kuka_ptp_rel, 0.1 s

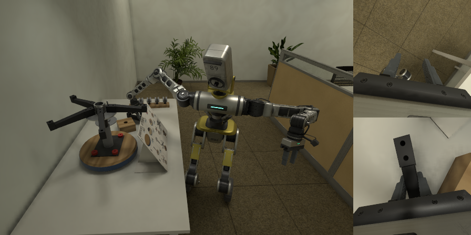R joints 60 133 -116 80 138 -71 23, -47 -595 38, 8 39 -92, 98 -19 0, 26. L joints 107 102 -91 132 89 -90 -108, 320 388 176, 29 0 -96, 63 -75 19, 52. Torso joints 242. Base. Camera 1157 56 839, -83 -24 -51, -29 96 1

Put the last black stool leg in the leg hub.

R: PTP_REL {A1 -2.00, A2 0.63, A3 3.36, A4 0.38, A5 1.60, A6 -1.32, A7 3.84}
R: GRIP(0.5)
